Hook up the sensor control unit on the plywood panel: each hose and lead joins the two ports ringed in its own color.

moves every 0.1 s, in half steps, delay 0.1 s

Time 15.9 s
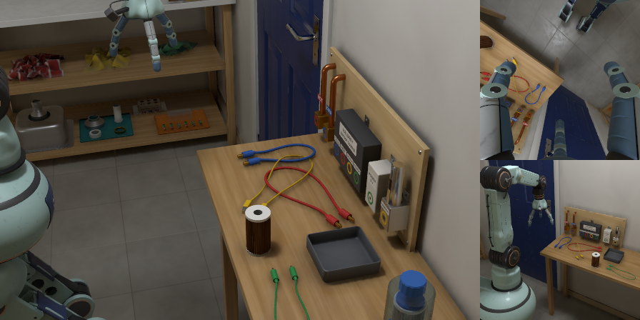C533 R439644587499600500465500594142t500418647i571541647m429541647e360557560

hold
B502498500
B506493500
B512485500
B518478500
B522473500
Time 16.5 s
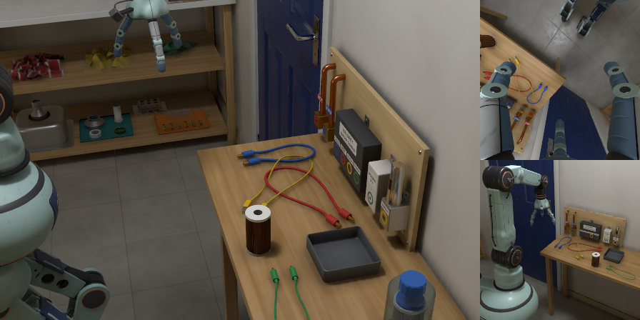C533 R443644584500600500465500594142t500418647i571541647m429541647e363557558

B525469500
B527467500
B527467500
B526468500
B523472500
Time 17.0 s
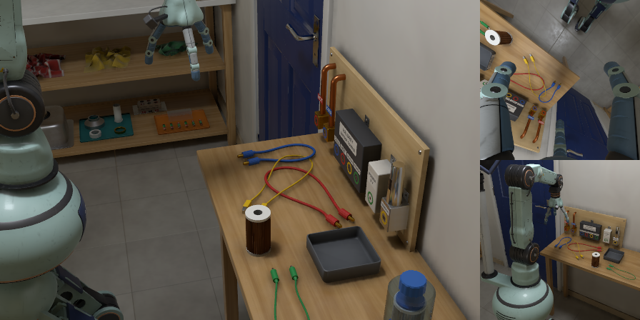C533 R463644573499600500465500594142t500418647i571541647m429541647e382557547

B519477500
B513483500
B508490500
hold
hold
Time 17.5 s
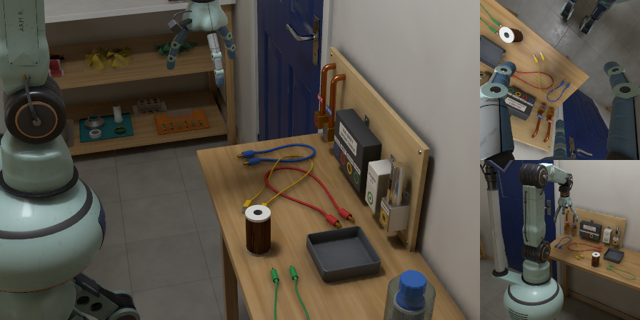C533 R474644566499600500465500594142t500418647i571541647m429541647e394557540

hold
hold
hold
hold
hold
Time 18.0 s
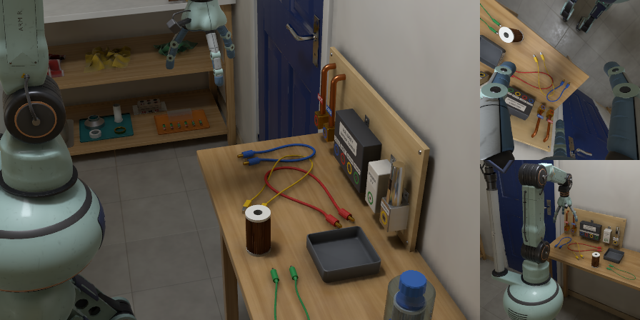C533 R473644567499600500465500594142t500418647i571541647m429541647e394557540

Rt500503500i495497500m505497500
Rt500507501i491495502m509495502
Rt500528507i474485506m526485506
Rt500539506i474485504m526485504
Rt500540503i474485502m526485502
Rt500543494i474485498m526485498
